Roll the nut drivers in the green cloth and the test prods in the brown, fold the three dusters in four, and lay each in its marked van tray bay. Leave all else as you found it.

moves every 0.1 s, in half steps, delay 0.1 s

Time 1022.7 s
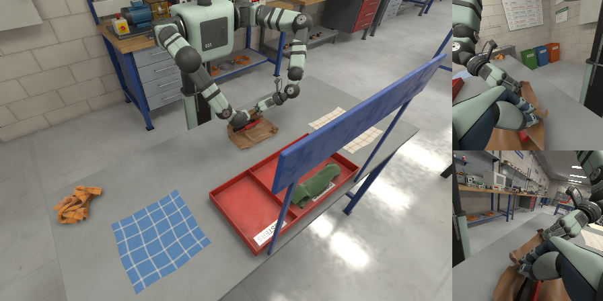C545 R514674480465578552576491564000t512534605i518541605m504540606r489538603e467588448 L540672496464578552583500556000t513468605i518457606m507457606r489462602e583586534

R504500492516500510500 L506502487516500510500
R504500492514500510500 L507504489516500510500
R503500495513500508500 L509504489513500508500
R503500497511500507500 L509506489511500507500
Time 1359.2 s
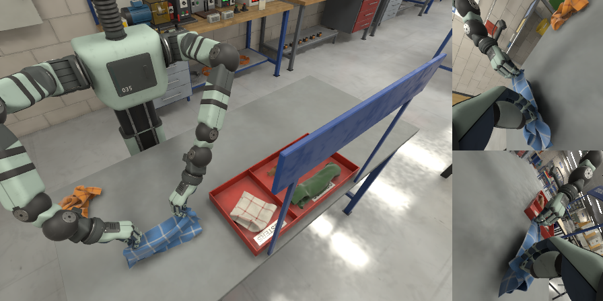C545 R429666325506599490589499545000t513541603i518554605m503553606r489549603e375565349 L465667352506599490571503571000t513461604i517448605m503449605r489455603e499573423

R490522516506498504500e500522494 L493520517506502504500
R491522518506498504500 L493522517505504503500
R491520518506498504500 L491520518505504503500
R490516520506496504500 L490518520505502503500
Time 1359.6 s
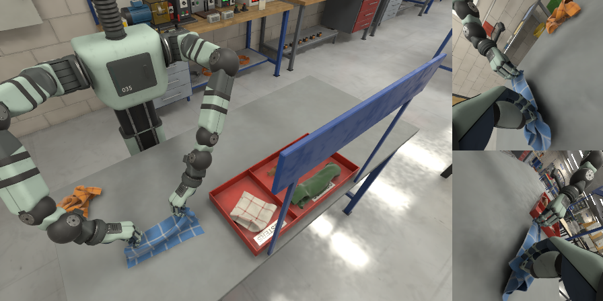C545 R427671327504600494589500546000t513541603i518554605m503553606r489549603e375568349 L464671354504600494572502569000t513461604i517448605m503449605r489455603e499575422

R490512520 L490514520505502503500
R490510520503498501500 L490512520
R488512521503498501500 L488510521503502501500
R488512521503498501500 L490510520503502503500
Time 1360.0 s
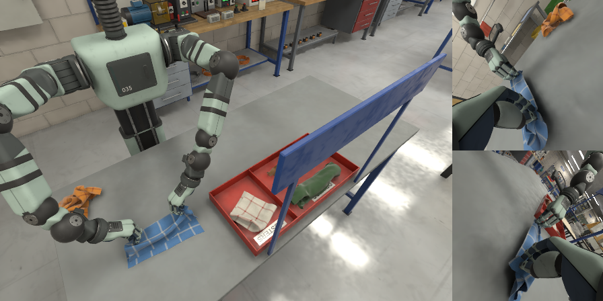C545 R425674331502600497588500548000t513541603i518554605m503553606r489549603e375569348 L461674358502600497573501568000t513461604i517448605m503449605r489455603e499577422

R490510520503498503500 L490512520503502503500
R490510520503498503500 L490512520503502501500
R490510520503498501500 L490512520503502501500
R488508521 L488508521501502502500
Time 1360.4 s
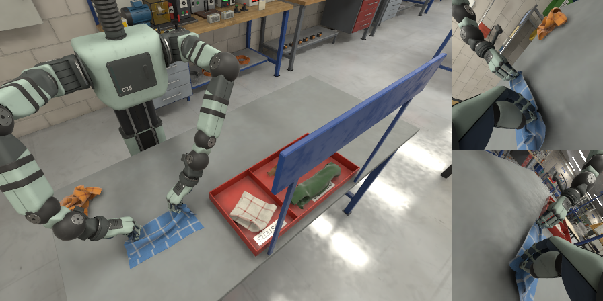C545 R422677335500600499587500549000t513541603i518554605m503553606r489549603e376570348 L459677362500600499574500567000t513461604i517448605m503449605r489455603e499578422

R487506523500498500500 L487506523500504500500
R487504525500496500500 L487504525
R485504526 L487504525500502500500
R487506523500498500500 L487506525
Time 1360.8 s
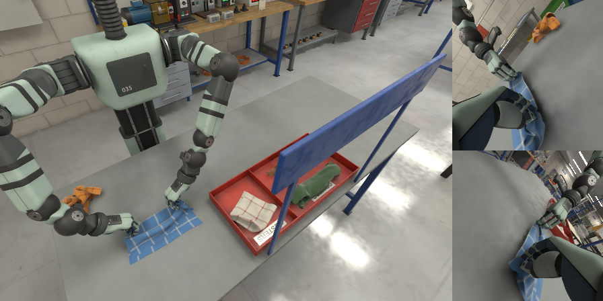C545 R419679340500600500586500551000t513541603i518554605m503553606r489549603e375570348 L455679367500600500576500566000t513461604i517448605m503449605r489455603e500578422

R487506523500498500500 L487506525500502500500
R485506526 L485506526e508508506
R487504525498498501500 L487504523500502500500e508508506
R487504525 L487504523e503506501
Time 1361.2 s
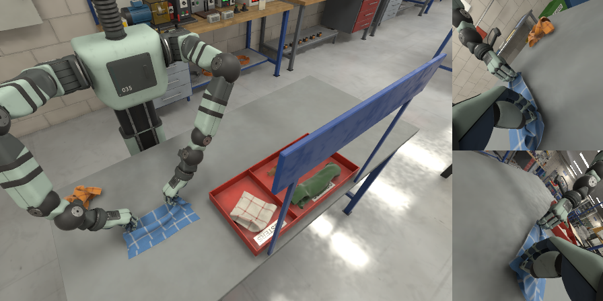C545 R416681345500600500585500552000t513541603i518554605m503553606r489549603e374569348 L452681372500600500576500565000t513461604i517448605m503449605r489455603e501579423

R488502523 L488504521e500502500
R486504521 L488504523e500502500
R488504521 L488504521
R488502521 L488502521
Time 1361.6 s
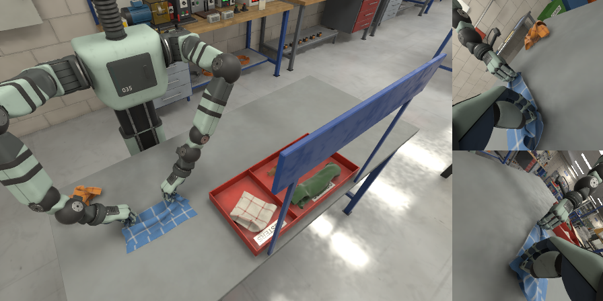C545 R413682349500600499585500552000t513541603i518554605m503553606r489549603e373569348 L450682376500600500577500564000t513461604i517448605m503449605r489455603e501580423

R488502521 L488502523
R488502523 L488504523
R490502522 L490504520
R494500513 L492502515
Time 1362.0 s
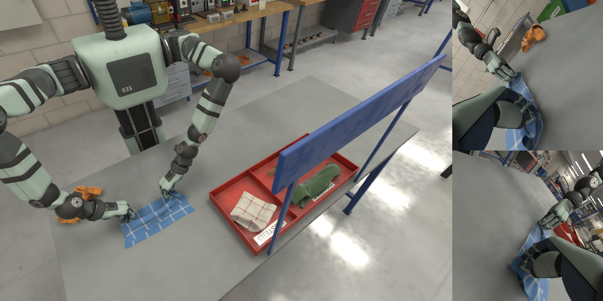C545 R410682353500600499585500552000t513541603i518554605m503553606r489549603e372569348 L447683380500600500577500564000t513461604i517448605m503449605r489455603e501580423

hold
hold
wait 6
Rt503520489i499488496m501491496r500501500 Lt503479489i500514495m500508497r500499500
Rt501504497i499495499m501498498r500506500 Lt501494496i500505498m500501499r500493500
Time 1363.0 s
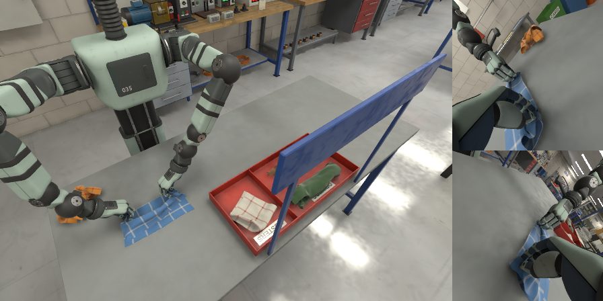C545 R410683354500600500585500552000t513541603i518554605m503553606r489549603e372569348 L447683381500600500577500564000t513461604i517448605m503449605r489454602e501580423

Rt500484501i499505500m500506499r500510500 Lt500514501i501494500m500492500r500489500
Rt500476502i500508501m500510500r500513499 Lt500522501i501489500m500488500r500487500
Rt500473501i500510501m500510500r500508499 Lt500525501i501488500m500488500
Rt500484500i500506500r500505500 Lt500515500i500493500m500494500r500492500
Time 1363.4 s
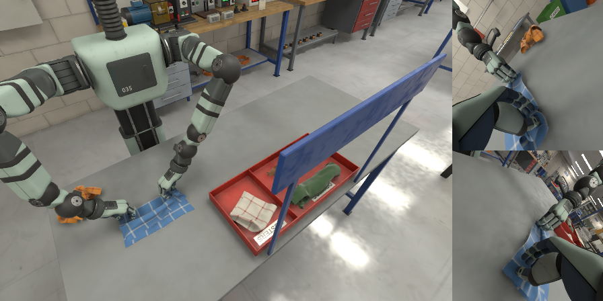C545 R410683354500600500585500552027t513521605i518561605m503561605r489561602e372569348 L447683381500600500577500564027t513479605i518439605m503439605r489442602e501580423

Rt500494500i500502500m500502500 Lt500505500
hold
Rt500501500
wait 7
R499486503500498500500 L501486504
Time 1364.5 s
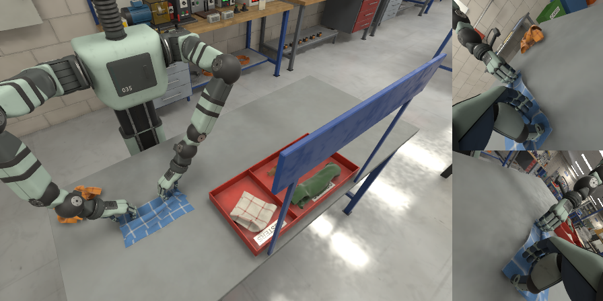C545 R410683354500600500585500552035t513516604i518563605m503563605r489563602e372569348 L447683381500600500577500564034t513484605i518437605m503437605r489437603e501580423

R499474503 L503472503
R499468503 L503466503
R498468501503500501500 L504466505
R501470496 L510470499
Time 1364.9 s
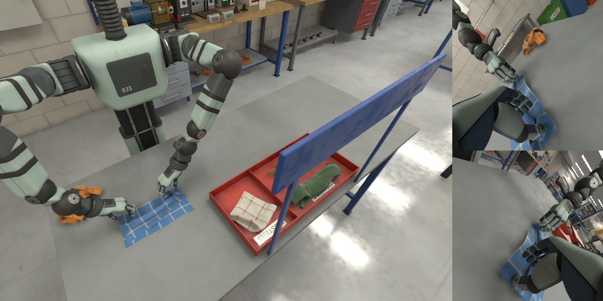C545 R410677353500600500585500553035t513516604i518563605m503563605r489563602e371563350 L447677381500600500577500564034t513484605i518437605m503437605r489437603e502574424

R503474489500500500500 L514476491
R503476484 L514478491
R503478484 L514476491
R504476486 L515476493
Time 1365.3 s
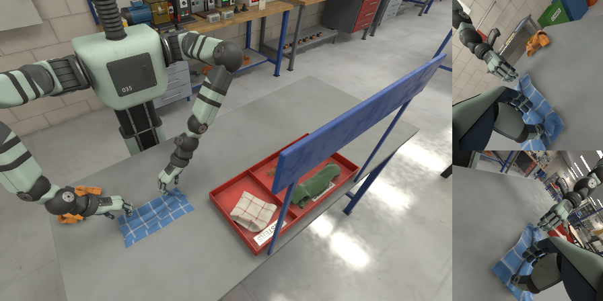C545 R410673351500600500585500553035t513516604i518563605m503563605r489563602e370560350 L449673379500600500577500564034t513484605i518437605m503437605r489437603e502571426

R504476486 L517476493
R503476484 L517476493
R504476486 L514478491
R504484492 L507486496
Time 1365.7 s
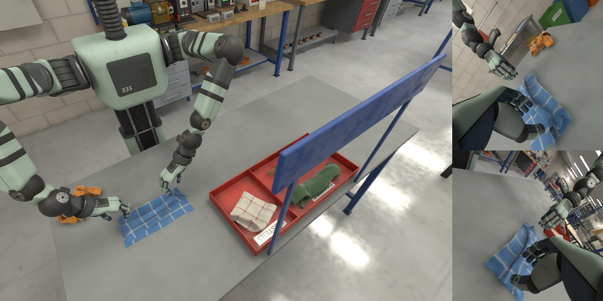C545 R411668347500600500585500553035t513516604i518563605m503563605r489563602e370557352 L453667377500600500576500564034t513484605i518437605m503437605r489437603e503567428

hold
hold
hold
R501500504500512500500t500501500i500499500e487504498 L499500503498488501500t500498500r500501500
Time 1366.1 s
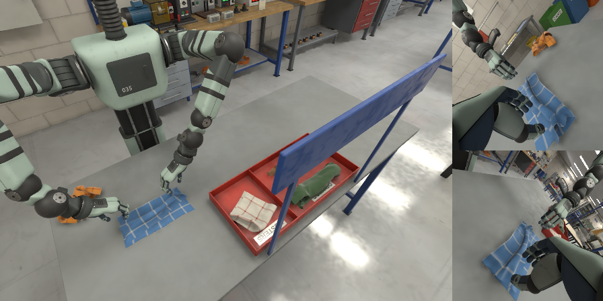C545 R411666346500600500585500553035t513516604i518563605m503563605r489563602e369556352 L454666376500600500576500564034t513484605i518437605m503437605r489437603e503566428

R501500504500524500500t500506499i500496499m500498499 L498500501498476501500t500499500i500502500m500501500
R501500504500528500500t500501500i500499500m500499500 L496500501500472500500
R501500502498530501500t500506499i500496499m500498499 L496500501500470500500i500501500
R503500503498530501500t500498501i500501501m500500501 L496500501500470500500e502508499
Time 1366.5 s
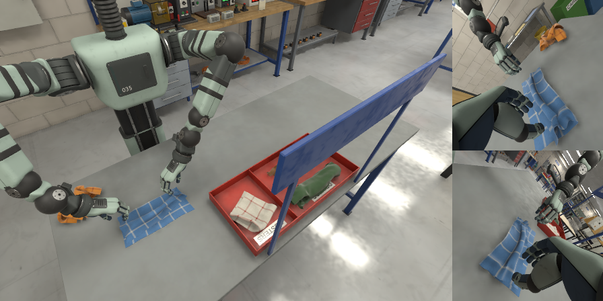C545 R411666346500600500594500535030t513519604i518561605m503562605r489563602e365556352 L453666376500600500562500578032t513483605i518438605m503438605r489438603e503566428

R503500503500528500500i500501500 L496500501500470500500
R505500503500528500500 L498502501500470500500
R503500503498528501500 L496500499500472500500
R503500501498530501500 L496500501501472502500
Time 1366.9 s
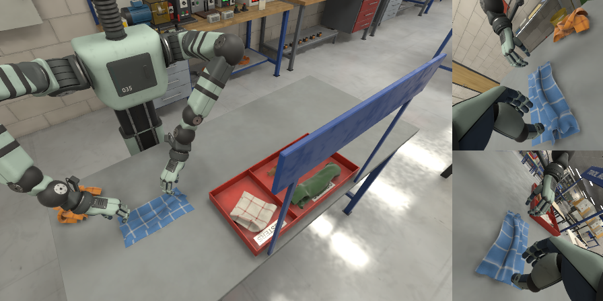C545 R412667346500600500599500517032t513517605i518561605m503562606r489563602e363556353 L452667375500600500545500589032t513483605i518438605m503438605r489438603e503567427

R503500501499530498500 L496500501500470500500
R503500503499528498500 L496500501500470500500
R503500503498528501500 L496500499500470500500
R503500503498528501500 L498502501500470500500
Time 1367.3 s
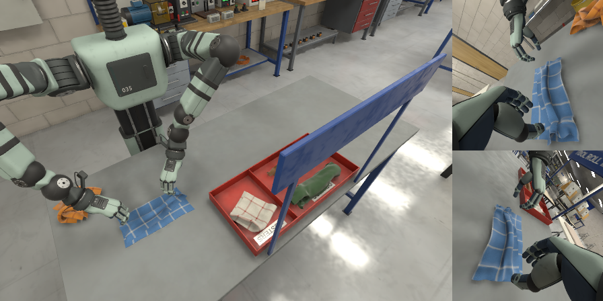C545 R413667345500600500600500492032t513517605i518562605m503562606r489563602e360556353 L451667375499600500521500598032t513483605i518438605m503438605r489438603e499567424

R503500503500528500500 L496502501498472501500
R503502503500528500500 L496502501500472500500
R503504503500528500500 L496504501500470500500
R503504503500528500500 L498506501500470500500
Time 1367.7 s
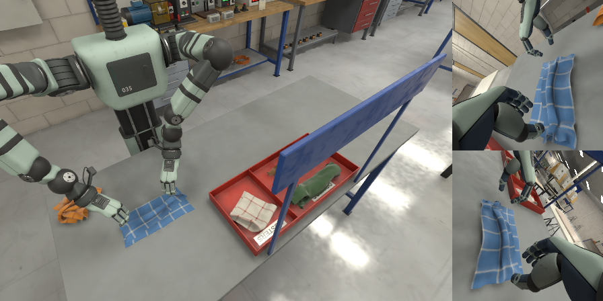C545 R413668346500600500596500474032t513517605i518562605m503562606r489563602e360556353 L451667374499600500503500600032t513483605i518438605m503438605r489438603e495568421

R503506503498528501500 L498508501500470500500
R503506503498528501500 L496506501500470500500
R503506503500528500500 L497506503500470500500
R503504503499528498500 L497506503500468500500
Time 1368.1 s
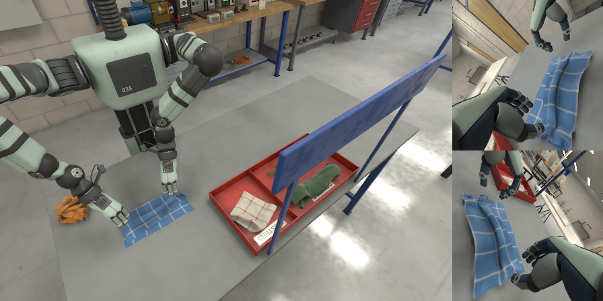C545 R414669346500600500589500453032t513517605i518562605m503562606r489563602e362557352 L450669374499600499480501598032t513483605i518438605m503438605r489438603e488570417

R503504503499528498500 L497508503502470499500e469522483
R503506503498528501500 L496506501502470499500e470522485
R503506503498528501500 L499508503500470500500
R503504503500528500500 L498508501500470500500
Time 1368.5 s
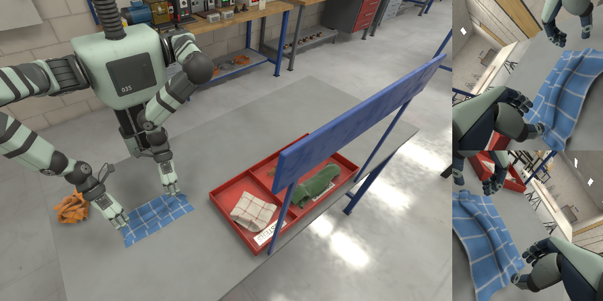C545 R414671346500600500576500436032t513517605i518562605m503562606r489563602e366559351 L449671374499600500458500591032t513483605i518438605m503438605r489438603e481574413

R503504503500528500500 L496506501500470500500
R503506503500528500500 L497506503500470500500
R503506503500526500500 L497506503500472500500
R503502503498516501500 L499502503500482500500
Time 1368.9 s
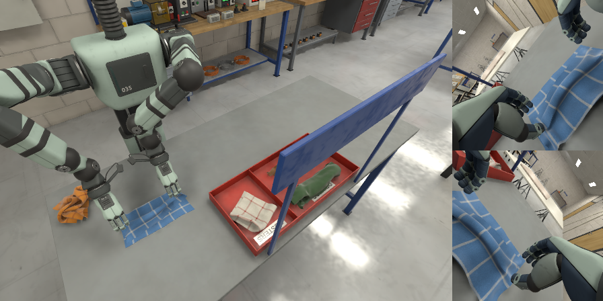C545 R415673346500600500559500420032t513517605i518562605m503562606r489563602e375560351 L449673374499600500437500577032t513483605i518438605m503438605r489438603e472579410

R501500502 L501500502
hold
hold
R500510506 L499512504500498500500
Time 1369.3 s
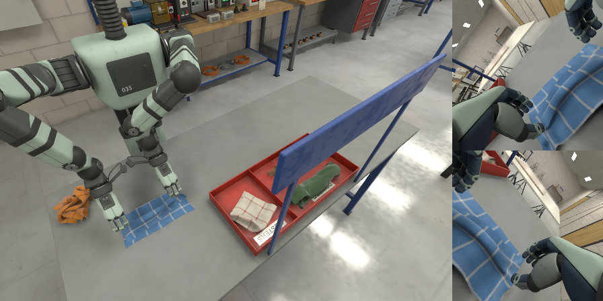C545 R415673346500600499557500418032t513517605i518562605m503562606r489563602e376560351 L449673373499600500434500576032t513483605i518438605m503438605r489438603e471579409

R499522509500502500500e501526491 L500524506502496499500
R499528509 L502530506502496499500
R499528509502502499500 L501528504500496500500
R499524509 L499524504
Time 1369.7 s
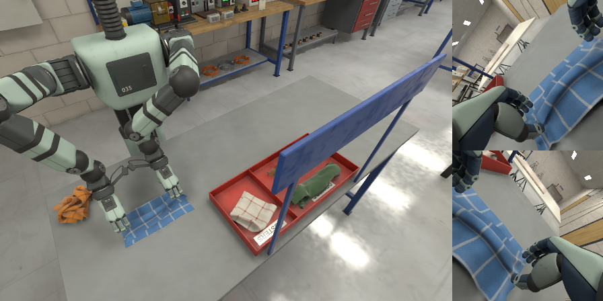C545 R415678347500600500557500418032t513517605i518562605m503562606r489563602e377564350 L449678374499600501433499574032t513483605i518438605m503438605r489438603e470583409

R500520506 L499520503
R499518504 L501518502
R501514504 L501516502
R499510503
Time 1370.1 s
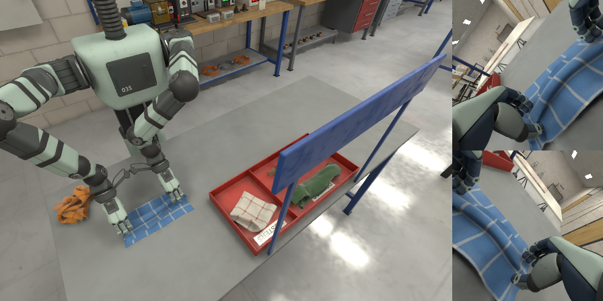C545 R415683347501600501556500417032t513517605i518562605m503562606r489563602e378570348 L449683374499600500432499574032t513483605i518438605m503438605r489438603e469587409

hold
hold
hold
Rt500503500m500497500r500498500 Lt499498500i500501500m500502500r500503500
Rt500506500i500496501m500494500r500494500 Lt499495500i500504500m500505500r500506500
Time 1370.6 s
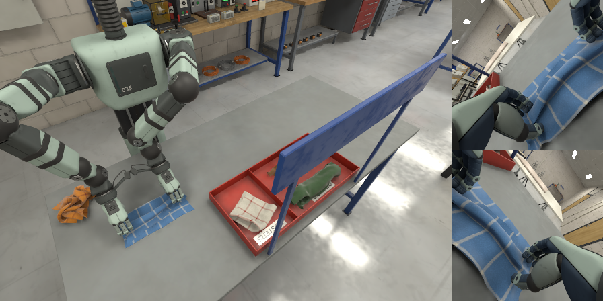C545 R415683347501600501557500418031t513518605i518562605m503562606r489562602e378570348 L449684374499600500432499574032t513483605i518438605m503438605r489438603e469587409

Lm500505500
Rt500506500i500495500m500494500r500494500 Lt500495500i500504500m500505500r500506500
Rt500505500i500494500m500494500r500494500 Lt500495500i500504500m500505500r500506500
Rt500505500i500493500m500494500r500494500 Li500504500m500505500r500506500
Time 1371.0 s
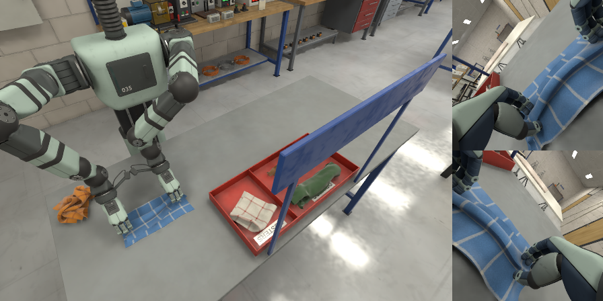C545 R415683347501600501556500417020t513524605i518557606m503555606r489556602e378570348 L449684374499600500432499574022t513478605i518443605m503444605r489445603e469587409

Rt500505500i500494500m500494500r500494500 Lt500496500i500504500m500505500r500506500
Rt500505500i500493500m500494500r500494500 Lt500495500i500504500m500505500r500506500
Rt500505500i500493500m500494500r500494500 Lt500495500i500504500m500505500r500506499
Rt500506499i500493499m500494499r500494500 Lt500495500i500504500m500505500r500506499
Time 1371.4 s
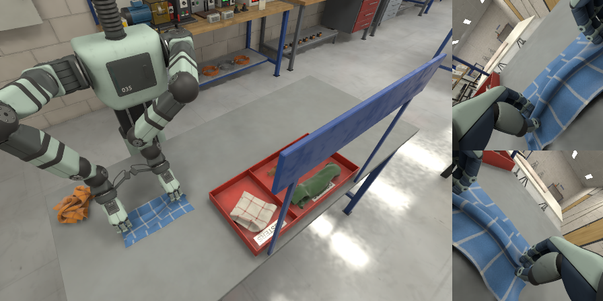C545 R415683347501600501557500418006t513530605i518549606m503548606r489549603e378570348 L449684374499600500432499574011t513472605i518447605m503450605r489452603e469587409

Rt500506500i500492499m500494500r500494499 Lt500495500i500504500m500505500r500506500
Rt499505500i500493499m500494500r500494499 Lt500495500i500504500m500506500r500505500
Rt500506500m500494500r500494500 Lt500495500i500505500m500506500r500505500
Rt500507499i499497499m500497498 Lt500494500i500505500m500506500
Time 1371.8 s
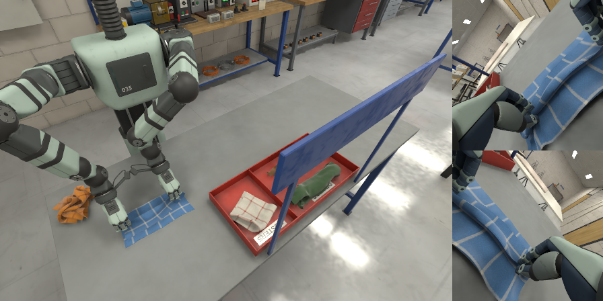C545 R415683347501600501557500418000t513532606i518543606m503541607r489541602e378570348 L449684374499600500432499574000t513467605i518452605m503457606r489459602e469587409

Rt501516494i499491497m501495497 Lt500494499i500505500m500506499
Rt502526488i498485493m501492495 Lt500492499i500506499
Rt504532483i498481491m501490494 Lt500496498i500508498r500501500
hold
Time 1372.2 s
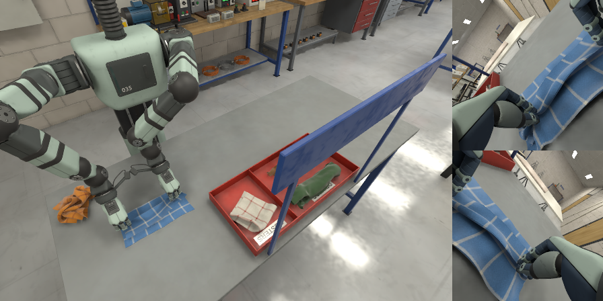C545 R415683347501600501556500417000t512535605i518542606m503541606r489538603e378570348 L449684374499600500432499574000t513468606i518455606m502459607r489461602e469587409

Lt501487497i499505499m501505498
Ri498482491 Lt502475492i498510496m502507496
Lt504465486i498515493m502510495
Lt504463482i498519491m502511493
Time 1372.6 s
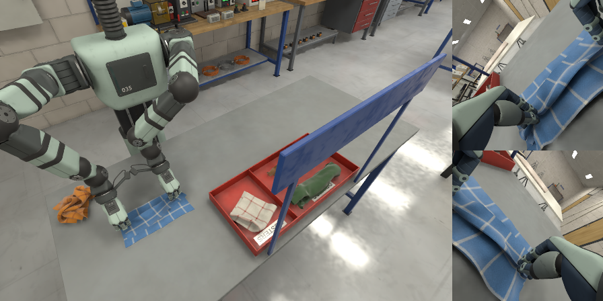C545 R415683347501600501557500418000t512536605i518542606m504541605r489538603e378570348 L449684374499600500432499574000t513467606i517456606m504459607r489462602e469587409

Lm501512493
hold
Lm503510494
hold
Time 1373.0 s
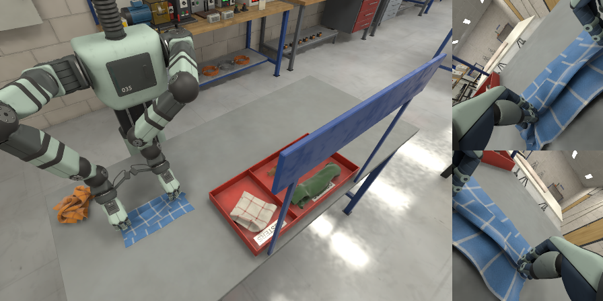C545 R415683347501600501556500417000t512536605i518542606m504541606r489538603e378570348 L449684374499600500432499574000t513464606i518455606m502460606r489462602e469587409

L499500504t504466483
hold
hold
hold
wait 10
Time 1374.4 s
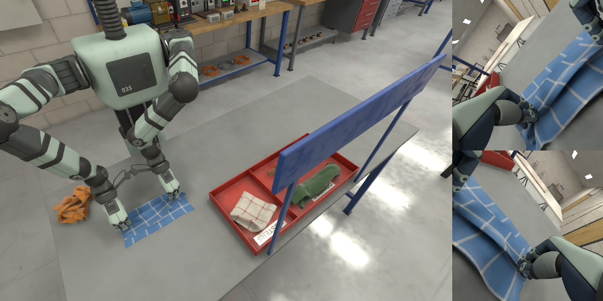C545 R415683347501600501557500417000t512536605i518542606m504541606r489538603e378570348 L449684374499600500432499574000t513464606i518455606m502460606r489462602e469587409

hold
hold
hold
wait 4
R501488504499500503500 L501488502499508498500
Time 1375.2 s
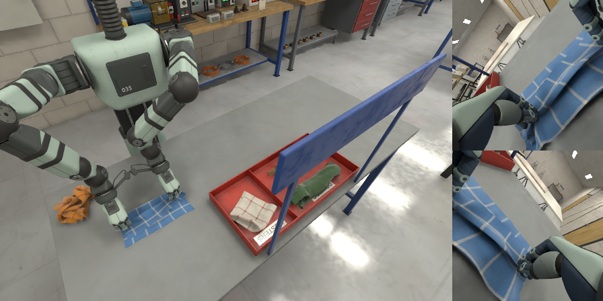C545 R415683347501600501557500418000t512536605i518542606m504541606r489538603e378570348 L449684374499600500432499574000t513464606i518455606m502460606r489462602e469587409

R499478504499498503500 L503478501499516498500
R499474503498496501500 L503474501499518498500
R499474503 L501474502499518498500
R499472503501498502500 L501472504502512499500
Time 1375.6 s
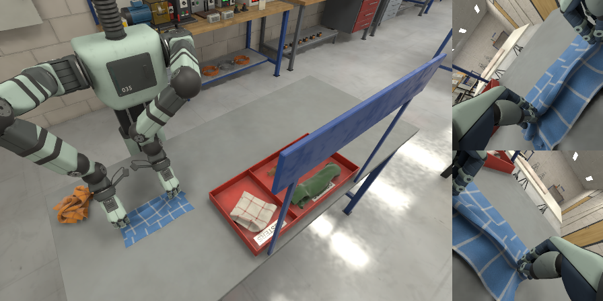C545 R415679347500600500558500419000t512536605i518542606m504541606r489538603e377567349 L449679374500600500441500581000t513464606i518455606m502460606r489462602e471583409

R499470504 L501468504503506501500e521480506
R499470504501498502500 L501466502503504501500
R499468504 L501466504
R499468504503498501500 L501466504503502501500
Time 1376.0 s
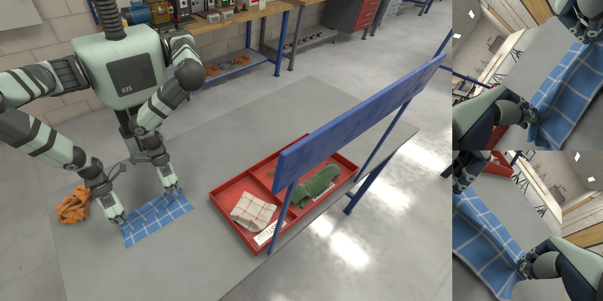C545 R414673348499600501559501419000t512536605i518542606m504541606r489538602e376561351 L449673374500600502445498584000t513464606i518455606m502460606r489462602e475578410

R497468505503498503500 L501468502503502501500
R499468503 L501468502503504501500
R499468504503498501500 L501468504
R499468504503498501500 L501468504503502501500
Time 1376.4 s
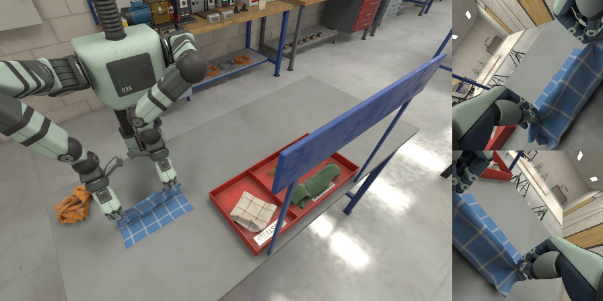C545 R414666348497600502560503420000t512536605i518542606m504541606r489538602e375553354 L449666374499600504447496585000t513464606i518455606m502460606r489462602e477572412

R499468504503498501500 L501466502503502501500
R499468504503498503500 L499466503503502501500
R499468504 L499468504
R501468504501500502500 L501468504503500503500
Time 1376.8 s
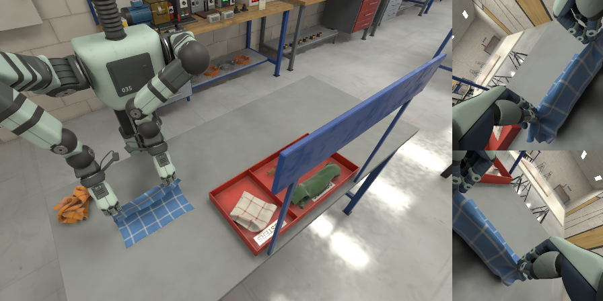C545 R413660348496600504561506421000t512536605i518542606m504541606r489538602e372547357 L449659374498600506448494585000t513464606i518455606m502460606r489462602e478567413

R501470504503500501500 L501468502
R501470504503500501500 L501468502503500501500
R499468504503500503500 L501470504503500501500
R499468504 L499470504
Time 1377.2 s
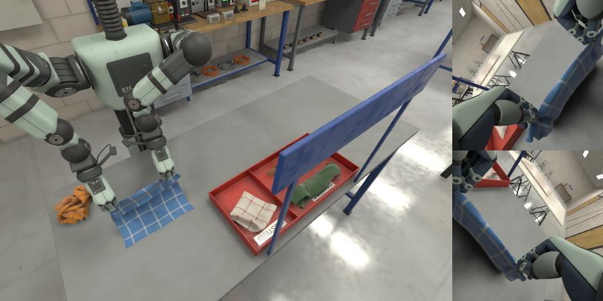C545 R413652349494600506561509421000t512536605i518542606m504541606r489538602e370539363 L449651374496600508448491585000t513464606i518454606m502460606r489462602e480561416

R501468504501500502500 L499468504503500501500e495466512
R499468504503502501500 L499468503503500503500e496464514
R499468504503500501500 L499468503
R499470504503500501500 L501468504503500501500
